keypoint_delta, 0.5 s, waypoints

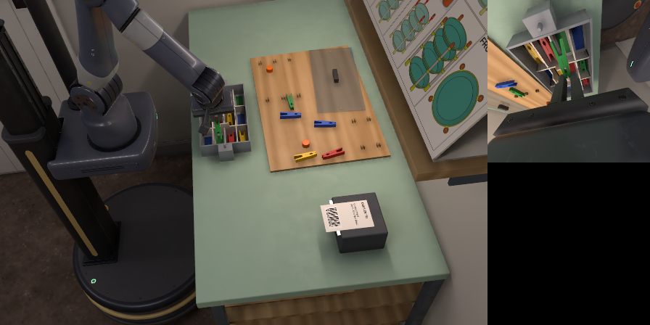R -158 987 977, -2 91 42, -100 1 -8, 10. Base. Camera 1922, -6 77 63, 100 8 0

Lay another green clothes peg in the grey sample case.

R498501500495500500504500501 B500500500
